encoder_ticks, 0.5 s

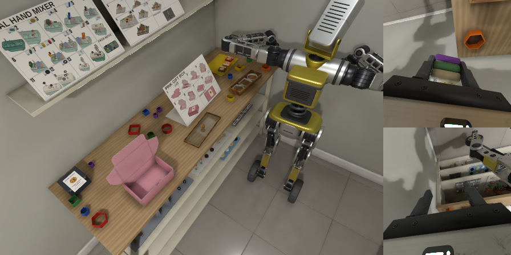R joints 59 48 -60 125 84 -83 -20, 350 -93 143, 0 41 -91, -100 0 1, 72. L joints 84 92 -89 134 80 -63 18, 364 306 152, 37 -18 -91, 44 90 0, 56. Torso joints 459. Base. Camera -1156 -149 1133, 50 44 -74, 57 -81 -10
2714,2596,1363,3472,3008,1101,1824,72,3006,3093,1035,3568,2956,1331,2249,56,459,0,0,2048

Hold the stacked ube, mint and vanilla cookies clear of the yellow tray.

2709,2597,1359,3471,3002,1107,1821,72,3051,2939,971,3586,2970,1348,2162,50,463,0,0,2048
